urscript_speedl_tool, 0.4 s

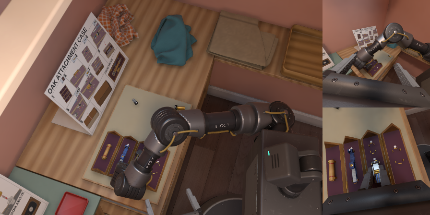R -77 1420 509, 16 87 47, 95 0 -32, 19. L 38 1052 286, -29 37 88, 96 8 28, 110. Camera 1461, 1 88 48, 100 -2 0

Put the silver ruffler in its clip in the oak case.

speedl(in_tool([0.004, 0.001, 0.006, 0.01, 0.14, 0.00]), a=5) # right
rq_move(255) # right
speedl(in_tool([0.000, 0.000, 0.000, 0.00, 0.00, 0.00]), a=5) # left
rq_move(0) # left
